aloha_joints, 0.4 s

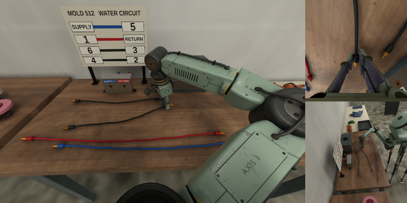R joints 67 113 -76 113 105 -100 121, 660 -89 41, 8 -23 -97, 95 31 0, 16. Torso joints 558. Base. Head -2 40. Camera 241 -3 417, 76 -3 -64, -4 -100 0
[1.164, 1.971, -1.323, 1.976, 1.826, -1.751, 2.111, 0.14, 0.558, 0.000, 0.000, 0.000, -0.036, 0.700]

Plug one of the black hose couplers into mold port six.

[1.243, 1.932, -1.237, 1.906, 1.784, -1.775, 1.680, 0.00, 0.558, 0.000, 0.000, 0.000, -0.036, 0.699]
